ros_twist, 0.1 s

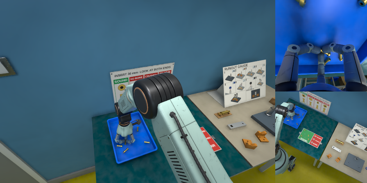R 492 116 2, -12 4 -99, -93 34 12, 6, tips 0 -10 130, 10 6 131, -10 6 131. Base. Camera 54 183 732, 74 -24 -63, -31 -95 0

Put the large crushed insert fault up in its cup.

twist: {linear: {x: 0.000, y: 0.000, z: 0.000}, angular: {x: 0.00, y: 0.00, z: 0.00}}
gripper: {position: 0.000}
thumb: {thumb_x: 0.000, thumb_y: 0.000, thumb_z: 0.000}
index: {index_x: 0.000, index_y: 0.000, index_z: 0.000}
middle: {middle_x: 0.000, middle_y: 0.000, middle_z: 0.000}
cmd_vel: {linear: {x: 0.000, y: 0.000}, angular: {z: 0.00}}
